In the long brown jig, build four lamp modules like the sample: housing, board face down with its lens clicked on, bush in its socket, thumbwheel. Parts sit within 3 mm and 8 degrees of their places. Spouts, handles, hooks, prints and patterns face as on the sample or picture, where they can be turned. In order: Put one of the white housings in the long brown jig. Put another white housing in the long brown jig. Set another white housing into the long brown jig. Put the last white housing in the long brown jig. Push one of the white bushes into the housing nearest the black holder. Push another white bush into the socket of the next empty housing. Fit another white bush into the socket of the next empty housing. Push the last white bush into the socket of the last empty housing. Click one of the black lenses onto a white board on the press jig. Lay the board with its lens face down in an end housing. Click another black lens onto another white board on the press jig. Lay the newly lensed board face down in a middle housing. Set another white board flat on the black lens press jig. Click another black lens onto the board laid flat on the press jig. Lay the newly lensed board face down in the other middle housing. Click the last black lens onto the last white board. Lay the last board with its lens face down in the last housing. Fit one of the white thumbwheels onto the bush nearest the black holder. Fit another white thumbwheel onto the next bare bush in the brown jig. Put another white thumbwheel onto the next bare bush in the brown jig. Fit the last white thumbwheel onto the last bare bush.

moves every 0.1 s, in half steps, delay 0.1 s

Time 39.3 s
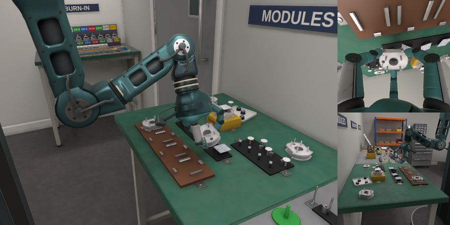C525 R522586400531591529508467594059t500462652i532519652m467519652e447552378

R483508477462428526500i486491495m514490495
R481510476470424517500i486491496m514490496
R481510476479418509500i486491496m514490496
R478512473485414503500i486491496m514490496
R478512473488412498500i486491495m514490495
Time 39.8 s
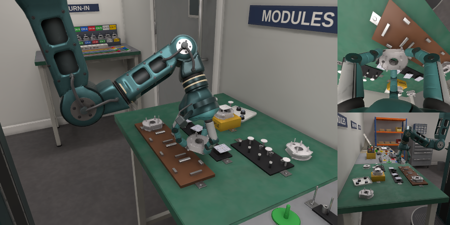C525 R516589394502599512445491583059t500462652i532519652m467519652e449551379

R478512473490412494500i486491495m514490495
R479514475490414494500i486491495m514490495
R481518479491426495500i486491496m514490495
R486522483493440496500i486491496m514490495
R492522488494462498500i486491496m514490495
